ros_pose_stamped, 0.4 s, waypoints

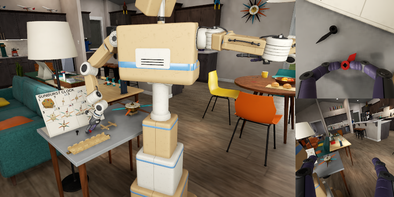R 234 -452 494, 54 83 -14, 79 -56 -27, 126, tips 0 -74 146, 0 74 147. L -106 488 2, -4 50 -87, 100 8 0, 18, tips 0 18 130, 0 -16 131. Base. Camera -1069 -385 637, 87 38 -31, 40 -92 -2
right_pose: {position: {x: 0.2337, y: -0.4522, z: 0.4942}, orientation: {x: -0.706, y: -0.266, z: -0.529, w: 0.389}}
right_gripper: {position: 0.1261}
right_thumb: {thumb_x: 0.0000, thumb_y: -0.0744, thumb_z: 0.1461}
right_index: {index_x: 0.0000, index_y: 0.0736, index_z: 0.1467}
left_pose: {position: {x: -0.1055, y: 0.4883, z: 0.0019}, orientation: {x: -0.655, y: -0.709, z: -0.176, w: 0.190}}
left_gripper: {position: 0.0175}
left_thumb: {thumb_x: 0.0000, thumb_y: 0.0182, thumb_z: 0.1298}
left_index: {index_x: 0.0000, index_y: -0.0159, index_z: 0.1307}
base: {forward: 0.0000, left: 0.0000, turn_left: 0.000}

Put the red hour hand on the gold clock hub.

right_pose: {position: {x: 0.2339, y: -0.4522, z: 0.4942}, orientation: {x: -0.706, y: -0.267, z: -0.528, w: 0.389}}
left_pose: {position: {x: -0.1049, y: 0.4872, z: 0.0012}, orientation: {x: -0.655, y: -0.709, z: -0.176, w: 0.190}}
left_gripper: {position: 0.0004}
left_thumb: {thumb_x: 0.0000, thumb_y: 0.0152, thumb_z: 0.1282}
left_index: {index_x: 0.0000, index_y: -0.0088, index_z: 0.1272}
